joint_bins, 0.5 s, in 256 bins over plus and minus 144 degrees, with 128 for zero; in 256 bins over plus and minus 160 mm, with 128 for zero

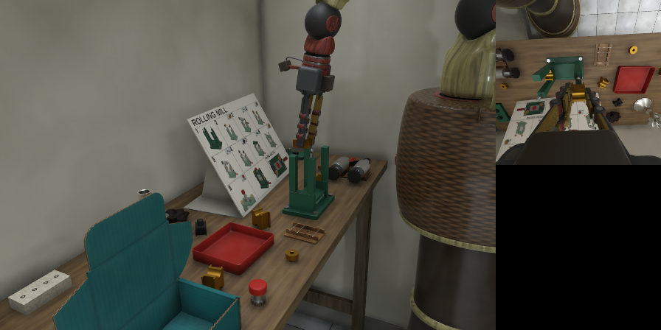R joints -35 6 34 120 -21 13 -126, 391 226 216, 16 1 -99, -3 100 1, 27. Torso joints 383. Camera -4 1128 490, 50 -80 -33, -85 -52 -5

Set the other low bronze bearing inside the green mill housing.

128 129 129 127 127 127 130 27 128
